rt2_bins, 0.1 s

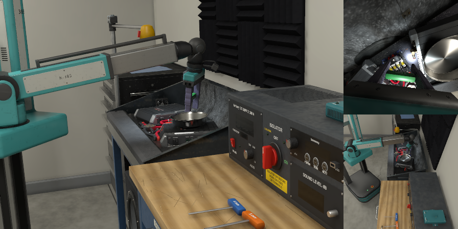R 502 594 910, -17 8 -98, 9 -99 -10, 75. Camera 1457 -1221 1340, -49 84 -22, 87 49 -5

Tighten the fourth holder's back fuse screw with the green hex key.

0 127 128 129 127 126 128 125
